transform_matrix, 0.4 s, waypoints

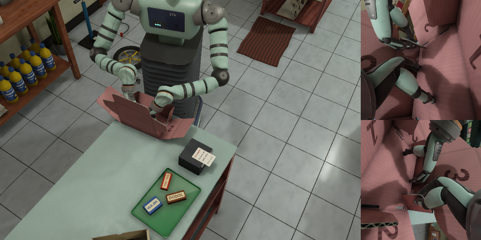R 533 -84 856, 29 -30 -91, 73 69 0, 0, tips 13 35 104, 18 44 105, 1 44 104. L 542 14 813, 17 7 -98, -46 89 -2, 77, tips 9 4 104, 18 -86 105, 3 -86 105. Base. Camera 1463 382 2180, -58 -13 -80, -23 97 2
right matrix: -0.623 0.727 0.289 0.533 0.661 0.686 -0.302 -0.084 -0.418 0.003 -0.908 0.856; gripper: 0.000; thumb: 0.013 0.035 0.104; index: 0.018 0.044 0.105; middle: 0.001 0.044 0.104
left matrix: -0.873 -0.459 0.166 0.542 -0.454 0.888 0.069 0.014 -0.179 -0.015 -0.984 0.813; gripper: 0.077; thumb: 0.009 0.004 0.104; index: 0.018 -0.086 0.105; middle: 0.003 -0.086 0.105
base: 0.000 0.000 0.000

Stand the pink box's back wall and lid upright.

right matrix: -0.555 0.804 0.214 0.542 0.744 0.594 -0.304 -0.083 -0.372 -0.010 -0.928 0.848; thumb: 0.021 0.067 0.084; index: 0.016 0.021 0.093; middle: 0.004 0.035 0.099
left matrix: -0.854 -0.495 0.158 0.541 -0.491 0.868 0.069 0.014 -0.171 -0.019 -0.985 0.808; gripper: 0.074; thumb: 0.018 0.003 0.105; index: 0.018 -0.084 0.105; middle: 0.003 -0.085 0.106
